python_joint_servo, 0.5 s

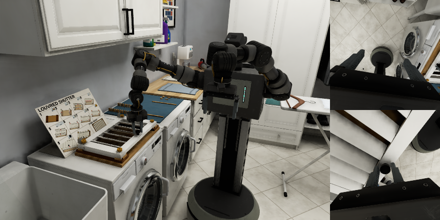R joints -53 132 37 103 -61 19 87, 501 -432 90, 0 0 -100, -78 62 0, 33. L joints 133 -16 -148 46 -73 76 141, 606 60 335, 0 0 -100, 0 -100 0, 110. Torso joints 689. Base. Camera 1479 280 692, -82 -44 -37, -48 88 0
right.servo_j([-0.918, 2.312, 0.639, 1.797, -1.070, 0.324, 1.519])
right.gripper.move(0.033)
left.servo_j([2.319, -0.282, -2.577, 0.808, -1.280, 1.327, 2.455])
left.gripper.move(0.110)
torso.move(0.689)
base.move(0.000, 0.000, 0.000)

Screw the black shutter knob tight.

right.servo_j([-0.864, 2.370, 0.503, 1.814, -0.947, 0.349, 0.327])
left.servo_j([2.317, -0.280, -2.570, 0.810, -1.284, 1.319, 2.454])
torso.move(0.690)
base.move(0.000, 0.000, 0.001)
